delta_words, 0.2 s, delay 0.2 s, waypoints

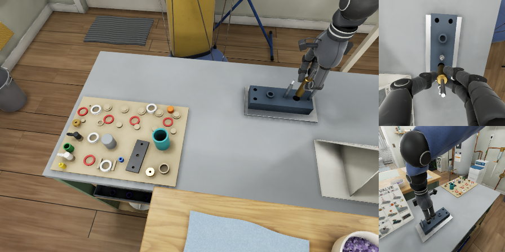R 368 562 473, 1 100 0, 15 0 99, 11, tips 0 -20 176, 15 12 177, -15 14 178. Base. Camera 704, -2 88 48, 100 2 0

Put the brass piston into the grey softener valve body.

R left 2 down 18 near 4 cw 1 close 11t500516493i500488495m500484493 B500500500
